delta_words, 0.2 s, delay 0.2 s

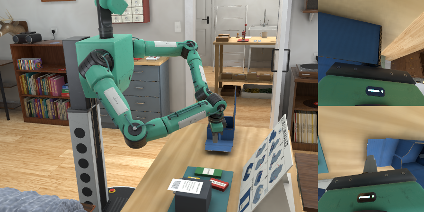R 237 656 1395, 4 96 28, -4 -28 96, 0. L 347 710 1718, 58 79 -20, 24 6 97, 9. Base. Camera 1563, -1 32 95, 100 4 0

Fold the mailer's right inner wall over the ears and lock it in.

R right 4 down 45 near 24 tipaway 14 cw 15 open 1 L right 1 down 3 away 2 tipnear 3 close 2
